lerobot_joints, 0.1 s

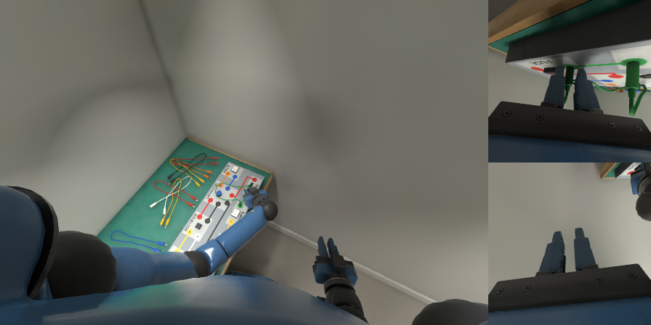R joints 0 -62 144 1 -21 -1, 284 -216 255, 87 0 -49, 0 100 0, 18. L joints -39 7 74 -48 -71 84, 521 56 57, 62 39 -68, -53 85 0, 18. Torso joints 805. Base. Camera 102 11 900, 57 9 -82, 16 -99 0
{"right_j1.pos": 0.4, "right_j2.pos": -61.5, "right_j3.pos": 143.8, "right_j4.pos": 1.0, "right_j5.pos": -21.4, "right_j6.pos": -1.2, "right_grip.pos": 20, "left_j1.pos": -39.4, "left_j2.pos": 7.1, "left_j3.pos": 74.2, "left_j4.pos": -47.9, "left_j5.pos": -70.5, "left_j6.pos": 83.8, "left_grip.pos": 20, "t1.pos": 805.0, "forward.pos": 0.0, "left.pos": 0.0, "turn_left.pos": 0.0}

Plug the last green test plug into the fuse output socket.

{"right_j1.pos": 0.3, "right_j2.pos": -61.5, "right_j3.pos": 143.7, "right_j4.pos": 0.7, "right_j5.pos": -21.4, "right_j6.pos": -0.9, "right_grip.pos": 20, "left_j1.pos": -39.4, "left_j2.pos": 7.1, "left_j3.pos": 74.1, "left_j4.pos": -47.9, "left_j5.pos": -70.6, "left_j6.pos": 83.8, "left_grip.pos": 22, "t1.pos": 805.1, "forward.pos": 0.1, "left.pos": 0.0, "turn_left.pos": 0.0}
